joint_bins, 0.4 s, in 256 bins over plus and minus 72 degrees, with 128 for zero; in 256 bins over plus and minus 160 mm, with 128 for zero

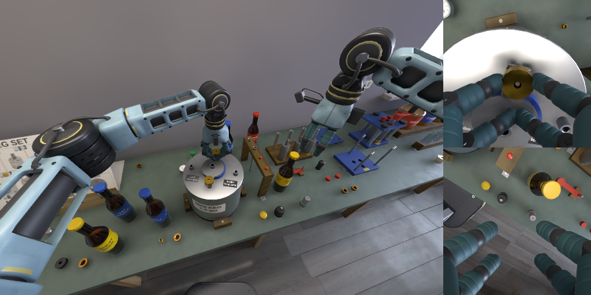R joints 107 58 -86 105 -76 105 -91, 447 -254 1071, 0 0 -100, 76 -65 0, 35, tips 18 -26 131, 19 26 131, -19 26 131, -19 -26 131. L joints 89 14 -85 75 -92 94 -25, 514 18 952, 0 0 -100, 6 -100 0, 21, tips 20 19 130, 19 -18 131, -19 -6 127, -19 4 126. Torso joints 667. Base. Head 0 45. Camera 136 -1 1369, 70 0 -71, 0 -100 0

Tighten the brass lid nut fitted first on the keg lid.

128 128 128 128 128 128 128 79 128 128 128 128 128 128 128 128 128 128 128 128 128 129 128 129 128 128 104 13 128 128 128 128 128 128 128 128 128 128 128 128 128 128 128 128 128 128
